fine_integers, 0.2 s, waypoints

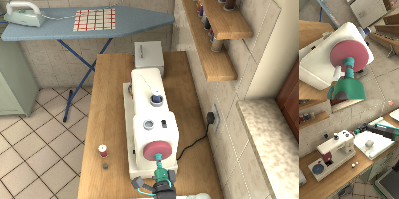R 434 -601 1045, 100 7 0, 2 -38 92, 0. Camera 36 -553 1747, 67 -4 -74, -6 -100 0
43351,-60061,104549,14680,10578,15396,0

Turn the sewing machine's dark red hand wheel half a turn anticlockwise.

43422,-60272,104445,14735,10518,15465,4000
